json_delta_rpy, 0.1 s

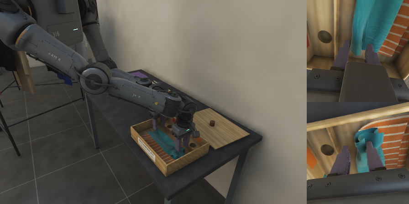R 617 -82 814, 0 0 -100, -70 -71 0, 36. L 487 44 814, 0 0 -100, -70 -71 0, 36. Base. Camera 623 -745 1402, -18 86 -48, 98 21 1

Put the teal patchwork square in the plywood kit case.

{"right": {"position": {"x": 0.1, "y": 0.0, "z": 7.0}}, "left": {"position": {"x": 0.3, "y": -0.2, "z": 7.4}}}
